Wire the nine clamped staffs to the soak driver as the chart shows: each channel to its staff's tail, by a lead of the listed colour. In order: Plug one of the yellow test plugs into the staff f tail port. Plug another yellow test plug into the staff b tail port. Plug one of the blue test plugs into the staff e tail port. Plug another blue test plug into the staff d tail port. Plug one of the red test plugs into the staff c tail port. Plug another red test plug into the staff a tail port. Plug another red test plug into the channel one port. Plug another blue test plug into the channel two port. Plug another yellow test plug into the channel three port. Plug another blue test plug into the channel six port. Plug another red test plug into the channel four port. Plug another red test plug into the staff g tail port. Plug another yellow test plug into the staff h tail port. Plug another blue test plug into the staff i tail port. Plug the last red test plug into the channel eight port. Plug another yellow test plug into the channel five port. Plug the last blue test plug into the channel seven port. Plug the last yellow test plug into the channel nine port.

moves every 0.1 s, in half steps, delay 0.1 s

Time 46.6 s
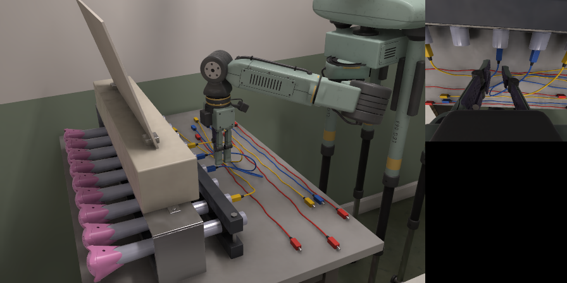C527 R503626477500600499450500587023e592584460

R568492468500464498500e571486500
R565498467502464498500
R565500463502462500500
R567502462500462500500
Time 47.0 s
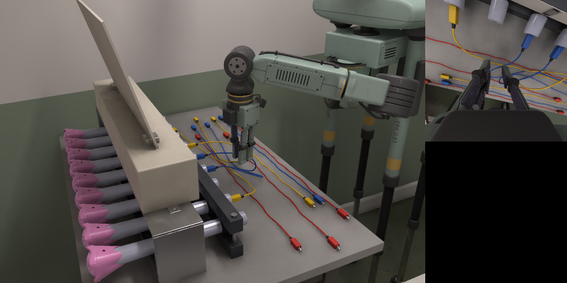C527 R517624470500600500429500570023e607583460

R565502465500464498500e566496509
R565504465500464498500e565496511
R567504462500462498500e567500513
R567504462502462500500e563500516
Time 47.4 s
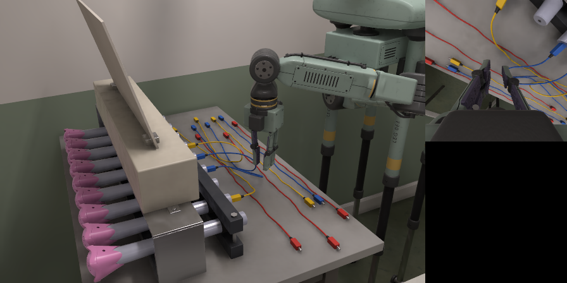C527 R531625462500600499413500549023e621583462

R565504465502464500500e562500518
R565504465500464500500e560500520
R567504464500462498500e559500523
R567506462500462498500e555500523
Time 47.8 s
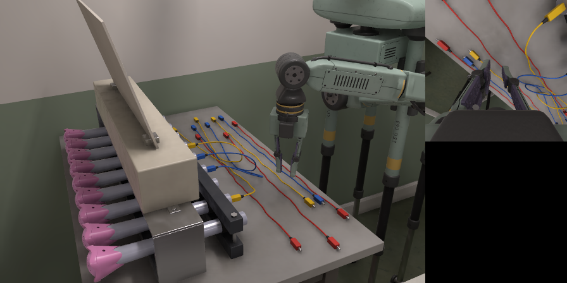C527 R545625454500600500403500523023e634583467

R565506463500464500500e553502524
R565504465500464500500e551502526
R567504464500462500500e549500528
R565506465500464498500
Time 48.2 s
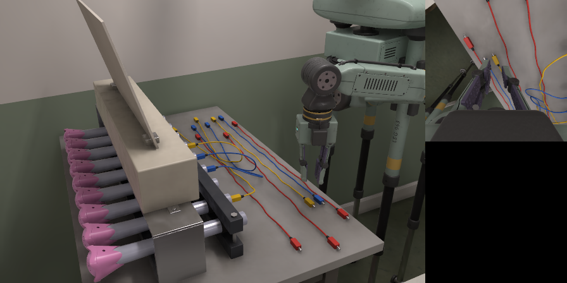C527 R559627447500600500400500496023e646583472

R561514465500464498500
R554526471500464500500
R539532479500468500500
R519534491500476500500
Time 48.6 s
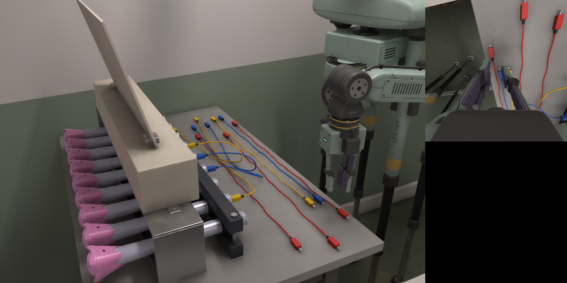C527 R571630440500600500405500469023e653586476

R504526497500486498500
R500514500
R498504500498498500500
hold
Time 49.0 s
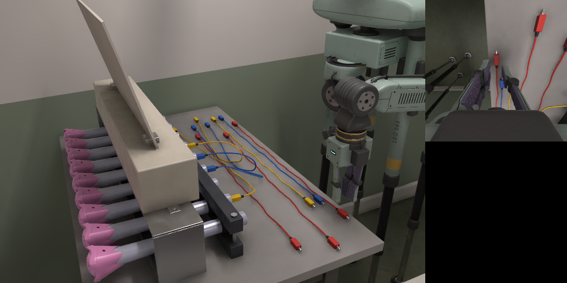C527 R573635439501600500408501461023e654587476

R500500500500500500500
hold
hold
R500510500
R498524500500498500500e502504500
